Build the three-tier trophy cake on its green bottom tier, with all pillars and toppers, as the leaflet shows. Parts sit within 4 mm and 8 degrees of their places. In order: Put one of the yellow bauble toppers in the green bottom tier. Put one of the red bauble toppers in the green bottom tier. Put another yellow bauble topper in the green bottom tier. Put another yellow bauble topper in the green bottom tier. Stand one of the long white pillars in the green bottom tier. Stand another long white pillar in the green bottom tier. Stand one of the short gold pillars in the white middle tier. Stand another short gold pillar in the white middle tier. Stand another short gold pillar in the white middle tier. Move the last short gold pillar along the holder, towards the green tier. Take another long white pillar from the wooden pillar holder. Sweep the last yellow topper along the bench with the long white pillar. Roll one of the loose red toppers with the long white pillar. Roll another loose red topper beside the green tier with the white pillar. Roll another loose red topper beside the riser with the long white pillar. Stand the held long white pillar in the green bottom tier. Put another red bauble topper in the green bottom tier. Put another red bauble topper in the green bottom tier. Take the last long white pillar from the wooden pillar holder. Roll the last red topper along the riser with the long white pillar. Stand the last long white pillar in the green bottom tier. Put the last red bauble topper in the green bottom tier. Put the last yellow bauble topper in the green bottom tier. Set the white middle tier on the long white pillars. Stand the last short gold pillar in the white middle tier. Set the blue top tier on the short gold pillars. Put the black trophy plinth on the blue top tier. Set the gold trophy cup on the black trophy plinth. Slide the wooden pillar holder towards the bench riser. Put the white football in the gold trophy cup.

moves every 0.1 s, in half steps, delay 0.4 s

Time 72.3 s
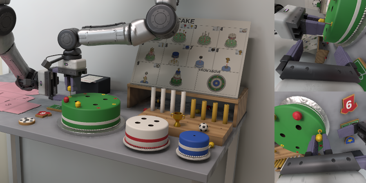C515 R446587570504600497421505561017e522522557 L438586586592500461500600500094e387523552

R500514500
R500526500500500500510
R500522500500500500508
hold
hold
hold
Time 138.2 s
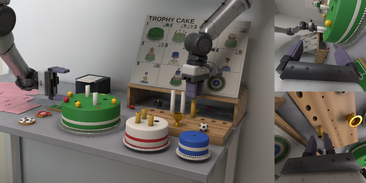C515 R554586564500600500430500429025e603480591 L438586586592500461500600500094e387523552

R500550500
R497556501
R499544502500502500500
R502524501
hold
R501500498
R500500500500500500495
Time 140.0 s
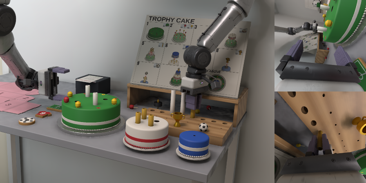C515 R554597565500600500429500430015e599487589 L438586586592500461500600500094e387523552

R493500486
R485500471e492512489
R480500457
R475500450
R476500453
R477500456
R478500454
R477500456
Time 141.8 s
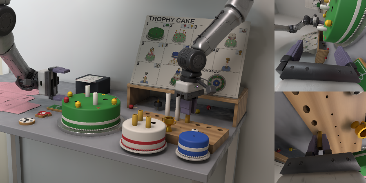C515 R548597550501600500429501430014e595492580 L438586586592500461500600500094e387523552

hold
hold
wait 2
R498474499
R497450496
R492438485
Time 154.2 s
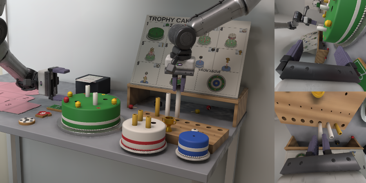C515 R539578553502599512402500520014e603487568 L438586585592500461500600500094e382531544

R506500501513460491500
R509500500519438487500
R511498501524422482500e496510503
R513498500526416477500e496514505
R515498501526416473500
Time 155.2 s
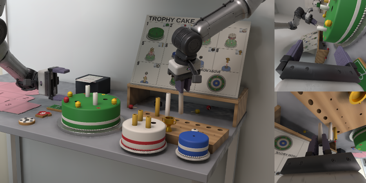C515 R542577554503593537415522452014e602489568 L438586586592500461500600500094e382532544

R535496492529430447500
R533498491527430447500e489512495
R532502493528430445500
R528512493530434441500
R524522491530440437500
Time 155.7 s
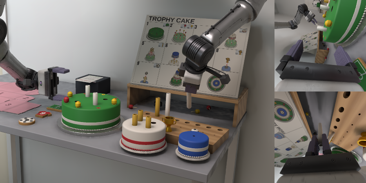C515 R550577552503579562482561423014e600491565 L438586586592500461500600500094e382532544

R520534494533444431500
R516546499533450429500
R512552499534454428500
R511554501533458431500
R515546511527466444500
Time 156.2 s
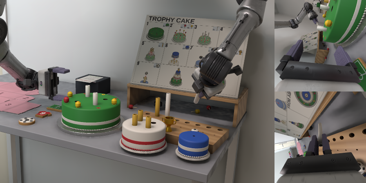C515 R558579550495559581559567455014e596496561 L438586586592500461500600500094e382531544

R520536527520478458500
R531526552510488478500
R536520573505496494500
R541524581504500500500
R538534578508500502500
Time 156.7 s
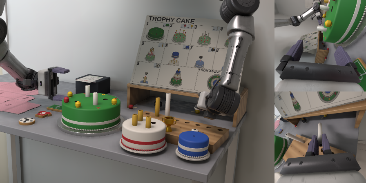C515 R562591550488537592597523503014e581507553 L438586585592500461500600500094e382531544

R528536571
R518532566
R506522552496500498500
R491512533494498499500
R478506509496494500500
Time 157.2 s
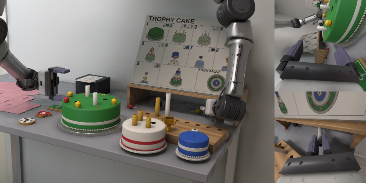C515 R571599568486530594599513510014e581511560 L438586586592500461500600500094e382531544

R472502498500488500500
R474502494500482500500
R482502496502476501500
R490502498504474502500
R492502498504474502500
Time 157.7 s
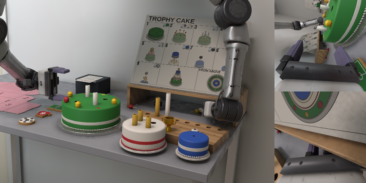C515 R571604580485532593598513512014e581513566 L438586586592500461500600500094e382531544

R492502498504474502500
R491504496504474500500
R488504492504474502500
R481502489502474501500
R477500483502474501500
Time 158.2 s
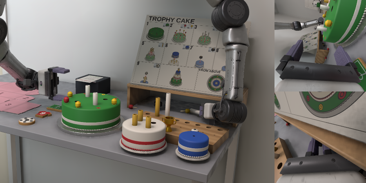C515 R566605579465530589594514532014e579515568 L438586586592500461500600500094e382531544

R474500476500474500500
R474500476498474499500
R476498480499472497500
R480496482498474495500
R478492476495476491500
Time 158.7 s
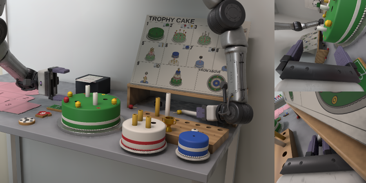C515 R562605576445527579583513554014e576517569 L438586586592500461500600500094e382531544

R477490474495480487500 L500500500
R481488475498484486500e529480527
R482486476495490491500
R483484479494496493500
R492476489502500490500
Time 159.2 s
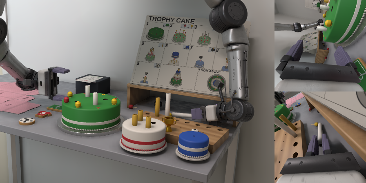C515 R556604570429531563569512572014e580515573 L438586586592500461500600500094e382531544

R501466498514500484500
R504458502533500473500
R502456501543500465500
R498464499539500470500
R500474500528500478500
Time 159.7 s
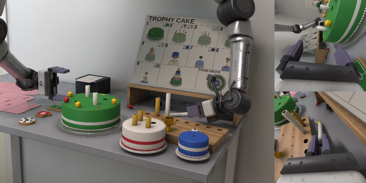C515 R551600564428540557564506576014e587510577 L438586586592500461500600500094e382531544

R499486502516500490500
hold
R500500500
hold
hold
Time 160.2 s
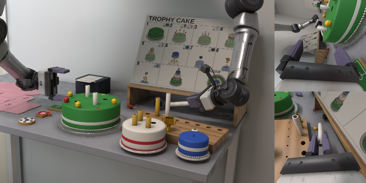C515 R552590565438538569561468573014e592504575 L438586586592500461500600500094e382531544

hold
R504500495496516503500
R510500489492534507500
R515500474490552513500
R521500459490566517500
R529502443491572520500
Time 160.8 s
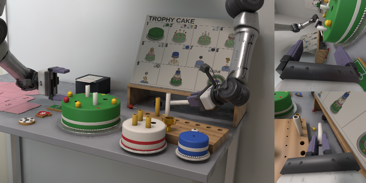C515 R552590565438537570560466572014e592504575 L438586586592500461500600500094e382531544

R533502434495574520500
R534506437500574522500
R530510446505572522500
R524516467507562519500
R523518493506550516500
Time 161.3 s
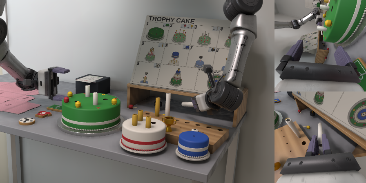C515 R557590557472538588591480537014e587506561 L438586586592500461500600500094e382531544

R529516532505530509500
R536512564503512504500
R538510582
R537512582
R525520574503500499500e516508545
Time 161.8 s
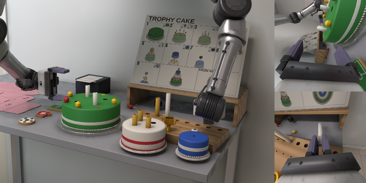C515 R565593546520534592598498479014e574509545 L438586585592500461500600500094e382531544

R517526568505500498500
R509528564505500498500
R510528562505500498500
R511528561505500498500
R508526557
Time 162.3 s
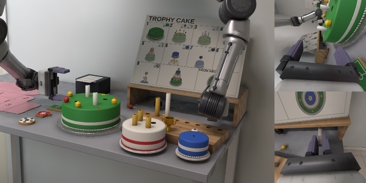C515 R573597565524533591597500474014e581509555 L438586586592500461500600500094e382531544

R496518540503500499500
R486508524
R475504510
R472500509
R470500508
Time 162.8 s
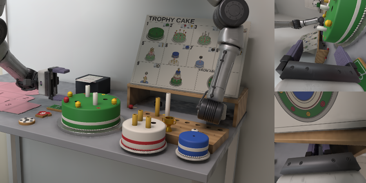C515 R576604581525528593597500474014e578514563 L438586586592500461500600500094e382531544

R477500507
R505500498
R535500492
R545498499
R534498512
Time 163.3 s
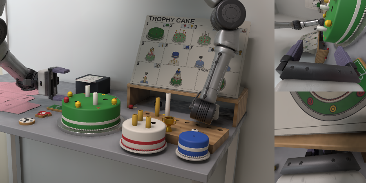C515 R570605585525527593597500474014e577516564 L438586586592500461500600500094e382531544

R520500527
R508500535500498500500
R489500528500496500500
R472500513500492500500
R459500503500484500500
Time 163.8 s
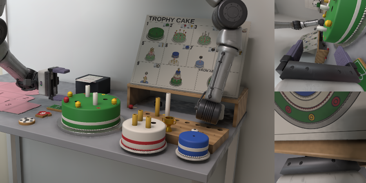C515 R576605586525527593597500474014e578515565 L438586586592500461500600500094e382531544

R454500503500476500500
R456500504500472500500
R457500502500472500500
R458500496500472500500
R457500493499472502500
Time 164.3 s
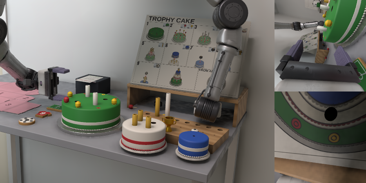C515 R572605591519527594598500481014e579515568 L438586586592500461500600500094e382531544

R463500494499476506500
R469500496498478510500
R472498493496484514500
R475494492493492514500
R479486492495498511500
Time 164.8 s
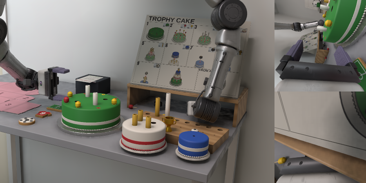C515 R560605591494528596600500506014e579516570 L438586586592500461500600500094e382531544

R486480491496500505500
R491478478498502495500
R491478458503500484500
R482472421502502463500e496494463
R477464390504504449500
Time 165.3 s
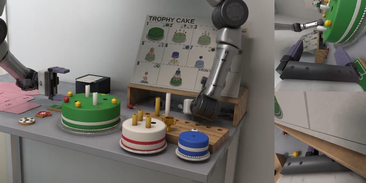C515 R553604589480530593598511517014e580515572 L438586586592500461500600500094e382531544

R474464377503504446500
R471472398508500455500
R476478429507500466500
R486486454506500478500
R495494478
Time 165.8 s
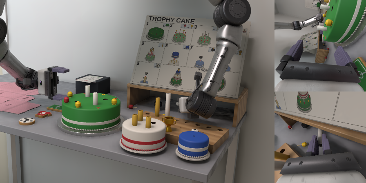C515 R549597575487530594598492517014e580513565 L438586586592500461500600500094e382531544

hold
R500500500500500500500
hold
hold
hold
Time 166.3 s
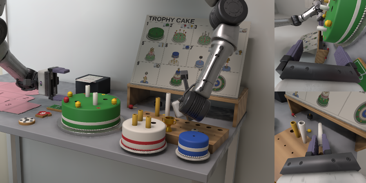C515 R544592557495528596593466515014e574513552 L438586586592500461500600500094e382531544

hold
R489476495494502504500
R479448488488506507500e542464491
R470420479482510509500e553448485
R462402478481512513500
R448396484477514516500
R436402499474516517500
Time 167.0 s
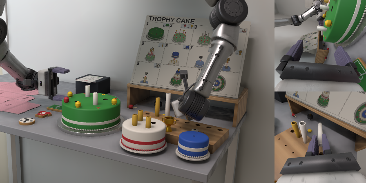C515 R543591557495529595593467515014e575512553 L438586586592500461500600500094e382531544

R420424524469520519500
R411452548469524519500
R404480567472524518500e473532505
R404498576472524518500
R410512583470524517500
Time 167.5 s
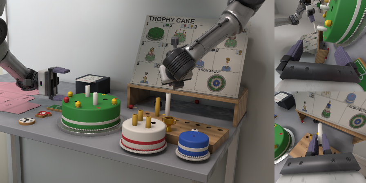C515 R531566553502548587598480509014e588500550 L438586586592500461500600500094e382531544

R418524585469524514500
R435544586470526512500
R454564587472528513500
R476580584473528511500
R491586575475526510500
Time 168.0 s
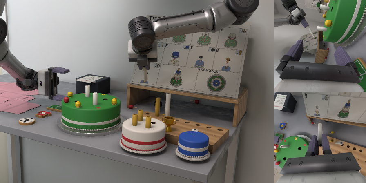C515 R507561570510572569599496490014e580507551 L438586586592500461500600500094e382531544

R499576559481518507500
R503560541488512503500
R504544524
R503530512
R495514496
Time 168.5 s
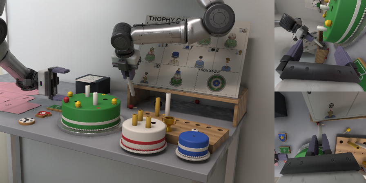C515 R496579592516588545594501466014e567520559 L438586586592500461500600500094e382531544

R490504484
R486500478
R486500478
R485500480
R485500480
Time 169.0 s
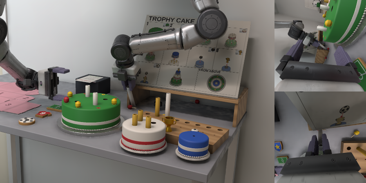C515 R496590598517590539592500461014e564523563 L438586586592500461500600500094e382531544

R485500480
R488500479
R488500479
R485498480
R487492481
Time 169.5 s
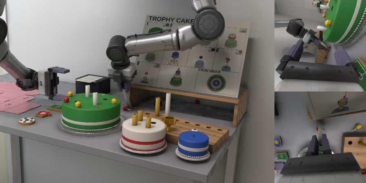C515 R492590593517590539592500461014e561524559 L438586586592500461500600500094e382531544

R491484482
R494476484
R493472486
R495482491
R497492496
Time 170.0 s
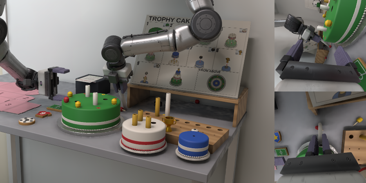C515 R489589587517590539592500461014e558524556 L438586586592500461500600500094e382531544

hold
hold
hold
hold
hold
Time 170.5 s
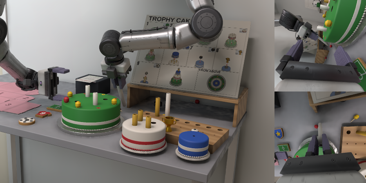C515 R488584584517590539592500461014e558523554 L438586586592500461500600500094e382531544

hold
hold
hold
hold
hold
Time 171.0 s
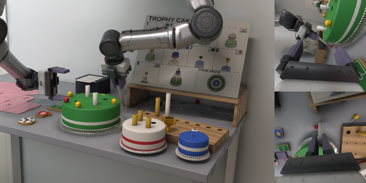C515 R488584584517590539592500461014e558523554 L438586586592500461500600500094e382531544

R486494524495502496500
R470488550494504490500
R456484574491506487500
R459484582489506486500
R487490589493506488500
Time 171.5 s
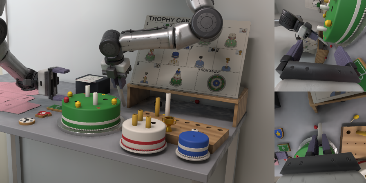C515 R488584585517591539592499461014e558523554 L438586586592500461500600500094e382531544

R519500591495504491500
R549508594496502494500
R562514598
R556518586499502497500
R543522564
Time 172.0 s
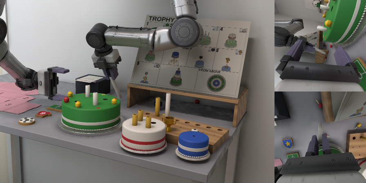C515 R480581605529591531589486457014e544531563 L438586586592500461500600500094e382531544

R528530540
R519536520
R505524498
R494508484
R487500476
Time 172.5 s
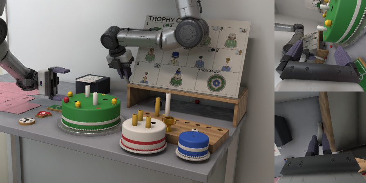C515 R493586627532590529588483456014e550531576 L438586586592500461500600500094e382531544

R488500474
R491500478
R492500481
R494500488
hold
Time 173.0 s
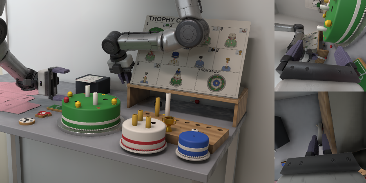C515 R493590625532590529588483456014e550531576 L438586586592500461500600500094e382531544

hold
hold
hold
hold
hold
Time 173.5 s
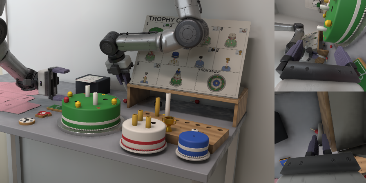C515 R492590621532590529588483456014e549531574 L438586586592500461500600500094e382531544

hold
hold
hold
hold
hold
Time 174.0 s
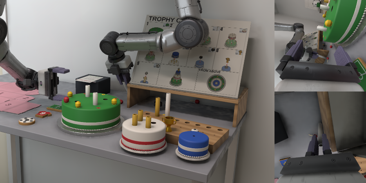C515 R492590621532590529588483456014e549531574 L438586586592500461500600500094e382531544

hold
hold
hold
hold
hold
